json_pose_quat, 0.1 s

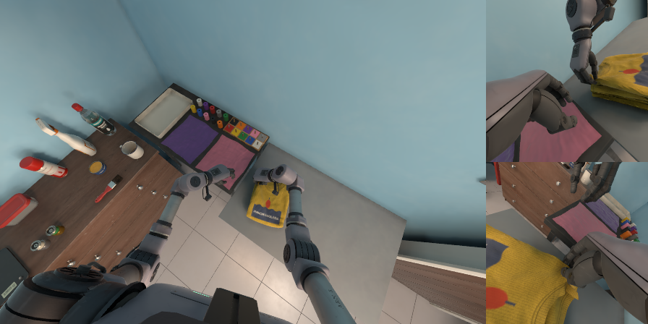R 447 -25 109, -7 -9 -99, 16 98 -10, 0, tips 17 46 121, 22 61 126, 5 58 126, -11 52 122, -29 53 110. L 406 141 187, 10 -21 -97, -77 61 -20, 28, tips 15 -26 124, 22 -68 125, 5 -69 126, -11 -40 66, -27 -38 59. Base. Camera 214 14 991, 35 9 -93, 25 -97 0
{"right": {"position": [0.447, -0.025, 0.109], "rotation": [0.032, -0.080, -0.995, 0.050], "gripper": 0.000, "thumb": [0.017, 0.046, 0.121], "index": [0.022, 0.061, 0.126], "middle": [0.005, 0.058, 0.126], "ring": [-0.011, 0.052, 0.122], "little": [-0.029, 0.053, 0.110]}, "left": {"position": [0.406, 0.141, 0.187], "rotation": [0.001, 0.429, -0.896, 0.115], "gripper": 0.028, "thumb": [0.015, -0.026, 0.124], "index": [0.022, -0.068, 0.125], "middle": [0.005, -0.069, 0.126], "ring": [-0.011, -0.040, 0.066], "little": [-0.027, -0.038, 0.059]}, "base": [0.000, 0.000, 0.000]}

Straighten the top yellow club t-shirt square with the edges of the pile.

{"right": {"position": [0.448, -0.022, 0.102], "rotation": [0.031, -0.076, -0.995, 0.059], "thumb": [0.021, 0.074, 0.105], "index": [0.020, 0.036, 0.115], "middle": [0.005, 0.046, 0.120], "little": [-0.030, 0.054, 0.110]}, "left": {"thumb": [0.015, -0.025, 0.124], "middle": [0.005, -0.069, 0.125], "ring": [-0.012, -0.040, 0.066], "little": [-0.027, -0.037, 0.059]}}
